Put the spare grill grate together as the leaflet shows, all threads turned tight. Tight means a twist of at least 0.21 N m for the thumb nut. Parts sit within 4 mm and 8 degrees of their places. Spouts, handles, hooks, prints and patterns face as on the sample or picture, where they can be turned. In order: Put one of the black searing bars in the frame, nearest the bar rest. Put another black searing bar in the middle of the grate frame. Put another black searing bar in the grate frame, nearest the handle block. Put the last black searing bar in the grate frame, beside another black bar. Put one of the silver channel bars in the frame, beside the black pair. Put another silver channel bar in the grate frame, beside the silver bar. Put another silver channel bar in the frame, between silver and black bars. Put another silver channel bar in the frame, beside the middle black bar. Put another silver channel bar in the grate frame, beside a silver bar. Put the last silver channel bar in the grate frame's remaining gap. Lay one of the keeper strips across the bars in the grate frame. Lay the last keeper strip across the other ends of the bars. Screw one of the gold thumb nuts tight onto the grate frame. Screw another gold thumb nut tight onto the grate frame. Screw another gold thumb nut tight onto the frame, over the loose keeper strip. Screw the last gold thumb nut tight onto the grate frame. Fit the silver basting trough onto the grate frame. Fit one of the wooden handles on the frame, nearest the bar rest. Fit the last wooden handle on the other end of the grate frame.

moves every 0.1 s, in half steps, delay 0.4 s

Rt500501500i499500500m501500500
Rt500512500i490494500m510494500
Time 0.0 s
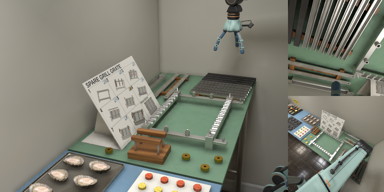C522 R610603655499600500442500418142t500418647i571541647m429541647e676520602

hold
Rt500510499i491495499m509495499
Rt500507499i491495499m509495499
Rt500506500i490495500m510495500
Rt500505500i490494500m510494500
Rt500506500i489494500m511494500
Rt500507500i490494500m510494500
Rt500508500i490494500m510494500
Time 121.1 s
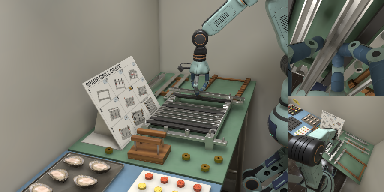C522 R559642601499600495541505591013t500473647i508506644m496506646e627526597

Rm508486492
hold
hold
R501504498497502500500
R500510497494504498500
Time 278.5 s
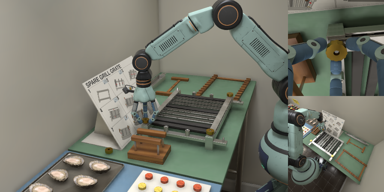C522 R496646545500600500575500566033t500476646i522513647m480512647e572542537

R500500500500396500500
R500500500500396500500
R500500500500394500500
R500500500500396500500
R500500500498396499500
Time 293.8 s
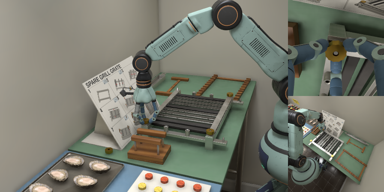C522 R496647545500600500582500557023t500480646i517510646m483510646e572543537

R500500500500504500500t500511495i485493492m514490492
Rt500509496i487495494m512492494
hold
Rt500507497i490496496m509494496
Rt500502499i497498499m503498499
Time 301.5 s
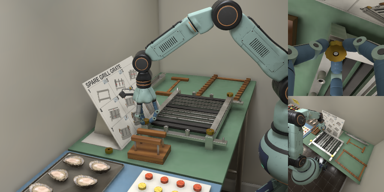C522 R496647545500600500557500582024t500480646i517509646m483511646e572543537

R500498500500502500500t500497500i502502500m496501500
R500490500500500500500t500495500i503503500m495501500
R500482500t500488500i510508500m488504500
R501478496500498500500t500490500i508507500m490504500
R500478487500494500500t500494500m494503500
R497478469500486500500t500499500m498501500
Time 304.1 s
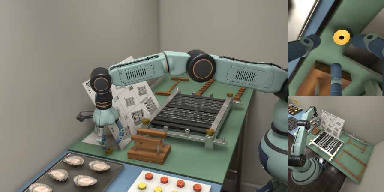C522 R460652512501600506534494594050t500467647i529517646m472517647e546585520

R500514500
R499528502
R499532502
R499532502
R502528501
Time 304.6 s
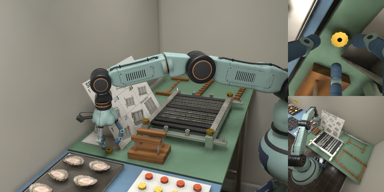C522 R460653513500600506534495594050t500467647i529517646m472517647e546585520

R502524501
hold
R499504502
hold
hold
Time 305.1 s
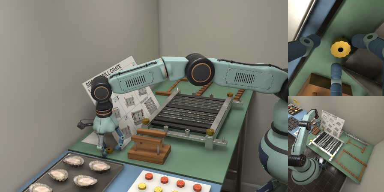C522 R460661513500600506534494594050t500467647i529517646m472517647e545587520

Rt500505500i496498500m504497500
hold
Rt500505500i496497500m504497500
Rt500505500i496497500m504498500
Rt500505500i496497500m504498500
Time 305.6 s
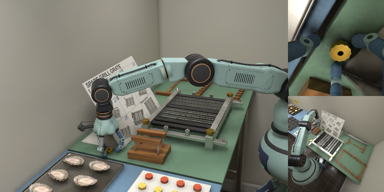C522 R460662513500600506534494594048t500468647i528516646m473516647e545588520

Rt500505500i496498500m504498500
Rt500505500i496498500m504497500
Rt500505500i496498500m504497500
Rt500505500i499500500m502499500
Rt500505500i501500500m500501500
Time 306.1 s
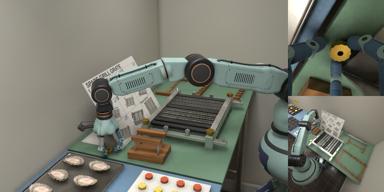C522 R460662513500600506534494594033t500477647i522513647m479512647e545588520

Rt500505500
Rt500502499i495497498m505497498
Rt500504498i489494496m510494496
Rt500506496i485492494m514492494
Rt500507496i487494494
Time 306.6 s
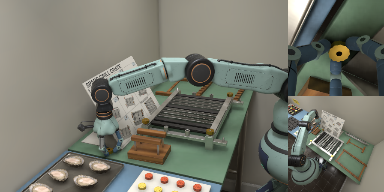C522 R460662513500600506534494594027t500484647i522512647m480512647e545588520

hold
R500488500i488495495m512495495
R501476498
R504466495
R508458491
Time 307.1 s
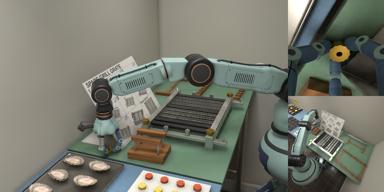C522 R460662513500600506534494594023t500484646i520511646m481509646e545588520

R510442485
R517428483500498500500m513496494
R532426490500490500500
R550432502498478499500
R571454524497456497500
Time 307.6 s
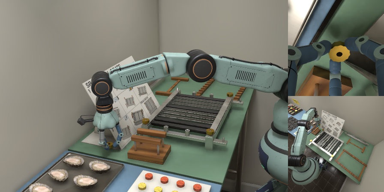C522 R461652511500600506534495594023t500484646i520511646m481509647e547582519

R584474543494434498500
R591486556494426498500i487496495
R589492562495430496500
R578494572495428496500
R569494580497424495500
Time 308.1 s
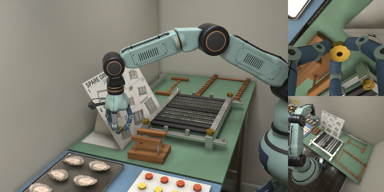C522 R476637515499600503501497600023t500485646i520511646m482510646e561554524

R558496587500418497500
R552498589500412497500
R548498593500410497500
R544500598500412500500t500505498m513497495
R541500601500416500500
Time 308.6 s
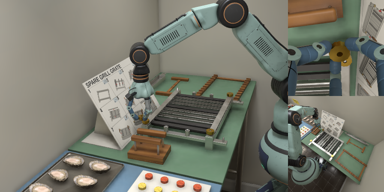C522 R497635535499600500435500576023t500485646i520511647m482510646e576538533

R543500602501416498500
R541498601501416498500
R540498603500414500500
R540500603500416500500
R541500601501416498500
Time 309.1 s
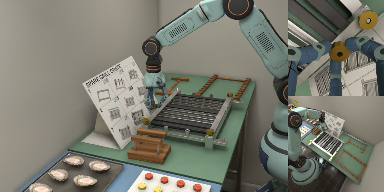C522 R509635562500600500400500506024t500485646i520511647m482510646e583534542

R541500601501414498500
R541498601500416500500
R542498604502416501500
R541500601502416501500
R541500601500414500500
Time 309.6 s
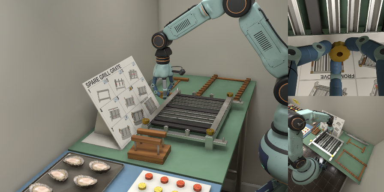C522 R519635590500600499425500433024t500485646i520511647m482510646e586534551

R541500601500414500500
R540500597503414500500i486496494
R537502587503416500500
R528510567500438500500
R519520549500462500500
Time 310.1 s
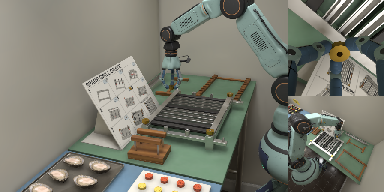C522 R531635618500600499495499400024t500485646i520511647m482510646e588538563

R512526530502480501500
R506528515
R503518505
hold
hold
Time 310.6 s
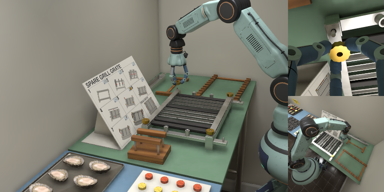C522 R537639635500600499544500410024t500485646i520512647m482510647e587543573

R498500499
R496500505497500497500
R494502508492500494500
R492502509489500494500
R495506506493500496500
R500508503
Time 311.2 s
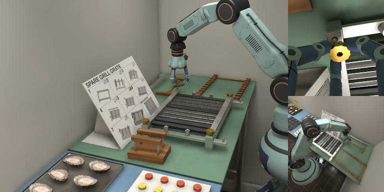C522 R538641636500600500544500410024t500485646i520512647m482510647e587544574

R500508500t500504498m514497494
R500510500
R500510500
R500510500
R500510500
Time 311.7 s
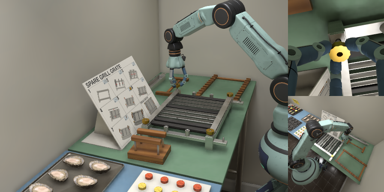C522 R537643637504600494544493410024t500485646i520512647m482510647e584549578

R500508500t500504499
R500504500
hold
hold
Rt500502499i492497497m508498497
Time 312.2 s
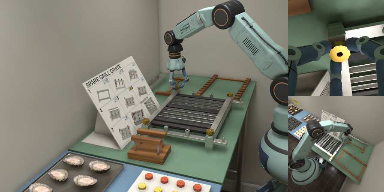C522 R536645637504600494544493410024t500485646i520512647m482510646e584549578

R500504500500502500500t500500499i499500500m501500500
Rt500498500i502501500m498501500
R500502500500500500500t500496500i503502500m497502500
Rt500490501i505504500m494504500
R501500498i505503500
R503498497503500503500t500494500i501500500m498501500
R504498495507500504500i498499500
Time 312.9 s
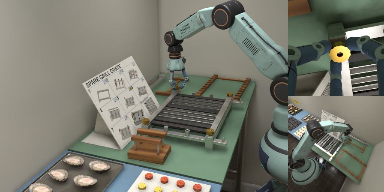C522 R536646637503600494543493410027t500483646i522512647m480511647e584549578

R505498494507500504500t500499500
R504498493507500504500
hold
R501498498502500501500
hold
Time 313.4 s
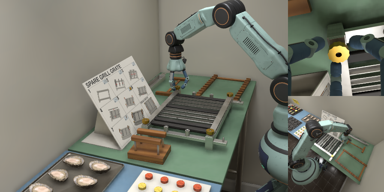C522 R537646636502600498543497410039t500473646i524514647m476514647e585547576

hold
R499502502t500505500i496497500m504498500
R497502503
Rt500505500i495497500m504498500
R500500500500502500500t500505500i495497500m505497500
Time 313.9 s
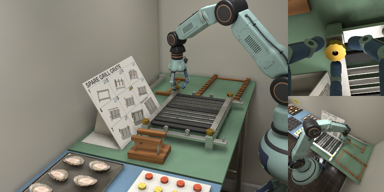C522 R538645636500600500543500410039t500473647i523514647m476514647e586545575

Rt500505500i495497500
R500500500500510500500t500501500i498499500m501499500
R500500500500548500500t500506497i492496496m507496496
R500502500500588500500t500511495i485492492m514492493
R500500500500606500500t500515493i481490489m518489490
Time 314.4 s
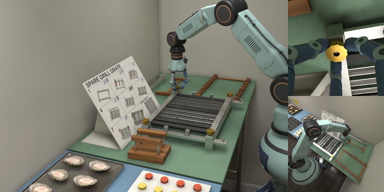C522 R537646636500600500543500410027t500479647i519511648m481511647e586545575

R500500500501608498500
R500500500501612498500
R498498499500612500500
R500498500500610500500
R500500500500612500500
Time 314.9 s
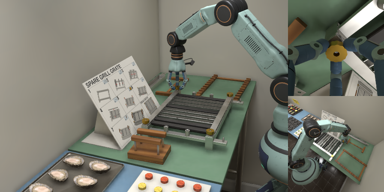C522 R537646636500600500469500405024t500481646i518510647m482510646e586546575

R498500499500610500500
R499498502501608498500
R499500502501608498500
R499500502502610501500
R499498502502612501500
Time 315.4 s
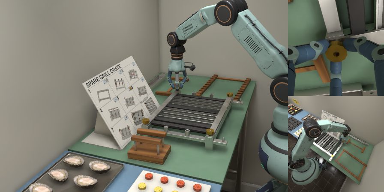C522 R537646636500600500402500481024t500481646i518510646m482510646e586545575

R499498502500612500500
R499500502500612500500
R499500502500612500500
R499498502501612498500
R499498502501612498500
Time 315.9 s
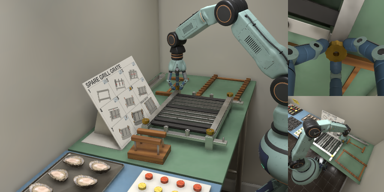C522 R537646636500600500433500574024t500480646i518509646m482510646e586546575

R500500500502610501500
R500500500502610501500
R500498500500612500500
R499498502501610498500
R500500500501610498500
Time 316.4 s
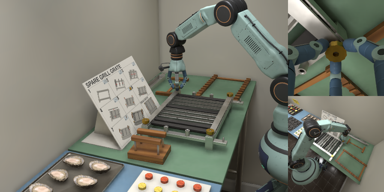C522 R537646636500600500530500595024t500480646i517510646m482510646e586546575

R500500500502608501500
R502498501500608500500
R500498500500610500500
R500500500501612498500
R500498500501604498500
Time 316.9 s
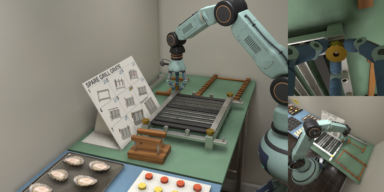C522 R537646636500600500598500521024t500481646i517510646m482510646e586545575

R500500500500564500500
R500500500500522500500
hold
hold
Rt500511495i487492494m513493494
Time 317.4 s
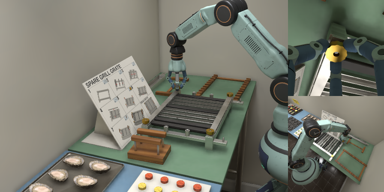C522 R537646636500600500578500437024t500481646i517510646m482510646e586546575

R500498500500492500500t500504498i496497498m505498498
R500498500500452500500t500499500i501500500m499500500
R500500500500412500500t500497500i503501500m497502500
R500500500500392500500t500495500i504502500m497502500
R500500500500390500500
R500500500500390500500
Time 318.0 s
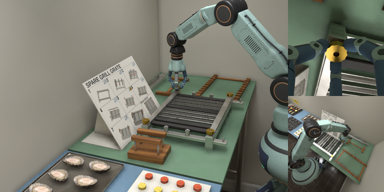C522 R537646636500600500581500441025t500480646i518511647m481510647e586546575

R500500500497390500500m499501500
R500500500497388500500
R500500500500390500500
R500500500500390500500
R500500500499390502500
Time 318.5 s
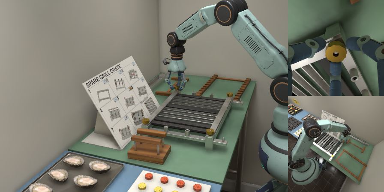C522 R537646636500600501593500537034t500475647i522513647m478512647e586546575

R500500500499388502500
R500500500500388500500t500499500
R500500500500388500500
R500500500500388500500
R500500500500390500500
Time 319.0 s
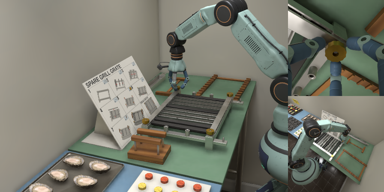C522 R537646636500600500505500600035t500475647i522513647m477513647e586545575

R500500500498388499500
R500500500498390499500
R500500500500388500500
R500500500499390502500
R500500500500388500500
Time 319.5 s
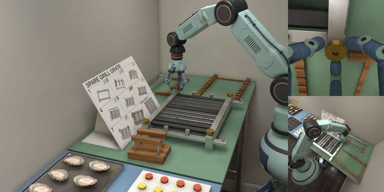C522 R537646636500600501422500563036t500474647i522513647m477513647e586546575

R500500500500390500500
R500500500500390500500
R500500500500390500500
R500500500500390500500
R500500500498388499500
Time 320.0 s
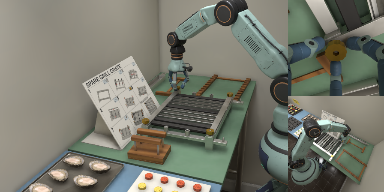C522 R537646636500600501407500463036t500474647i522513647m477513647e586545575

R500500500498388499500
R500500500500388500500
R500500500499396502500
R500500500499436502500
R500500500500476500500
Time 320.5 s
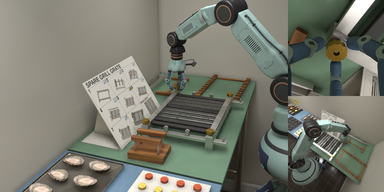C522 R537646636501600500484500401036t500474647i522513647m477513647e586546575

hold
hold
Rt500505500i495497500m505498500
R501500498
Rt500505500i495497500m505498500
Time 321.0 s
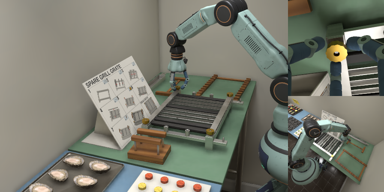C522 R537646636500600500544500410036t500474647i522513647m477513647e586546575

R500500500500502500500t500505500i499499500m505497500
Rt500503499i496498498m503498498
R500500500500510500500t500507497i489494495m510494495
R500502500500548500500t500510495i485492492m513492493
R500500500500588500500
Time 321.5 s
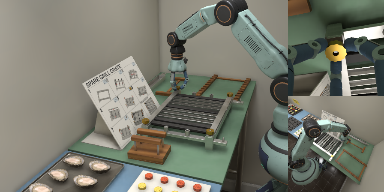C522 R537646636500600500543500410027t500478647i519511647m482511647e586545575

R500500500500606500500i486493493
R500500500501610498500t500510496i485492493m514492493
R500500500501612498500t500512495i483491492m515491492
R500500500500612500500t500513494i482490490m517490490
R500500500502612501500
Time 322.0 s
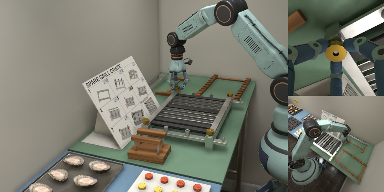C522 R537646636500600500489500401024t500480646i517510646m483510646e586546575

R500500500501610498500
R500498500500610500500
R500500500500612500500
R500500500500610500500
R500498500500612500500
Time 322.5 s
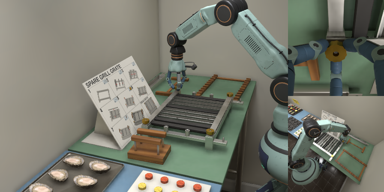C522 R537646636500600500408500460024t500480646i517510646m483510646e586545575

R500498500500612500500
R500500500501610498500
R500500500501610498500
R500498500500610500500
R501498498502610501500
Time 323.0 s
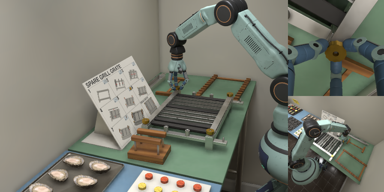C522 R537646636500600500419500559024t500480646i517510646m483510646e586546575

R501500498502610501500
R500500500500612500500
R500498500500612500500
R500498500501612498500
R500500500501612498500
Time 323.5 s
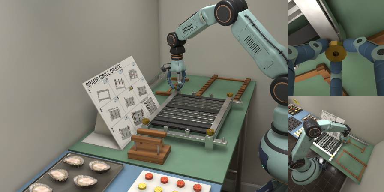C522 R537646636500600500510500600024t500480646i517510646m483510646e586545575

R500500500500612500500
R500498500500612500500
R500498500500612500500
R500500500500612500500
R500500500501610498500
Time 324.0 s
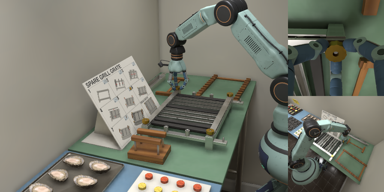C522 R537646636500600500591500542024t500480646i517510646m483510646e586546575

R500500500501604498500
R500498500500564500500
R500498500500524500500
Rt500511495i485492493m514491493
Rt500509496i488493494m511493494
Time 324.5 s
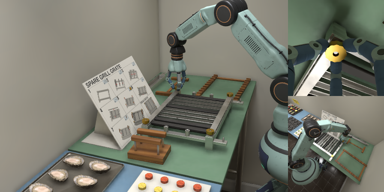C522 R537646636500600500583500444024t500480646i517510646m483510646e586546575

R500500500500500500500t500507497i490495496m509495496
Rt500502499i497498499m503498499
R500500500500492500500t500499500i501500500m499500500
R500500500500452500500t500497500i503501500m498501500
R500500500500412500500t500496500i503502500m497502500
R500500500499394502500
R500500500499388502500t500499500i502501500
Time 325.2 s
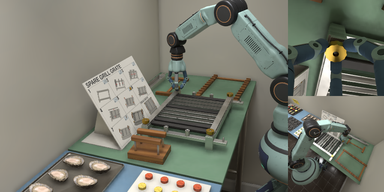C522 R537646636500600500577500436026t500479646i518510647m482510647e586546575

R500500500500388500500i502501500
R500500500500390500500t500499500m499501500
R500500500500390500500
R500500500500390500500
R500500500498390499500
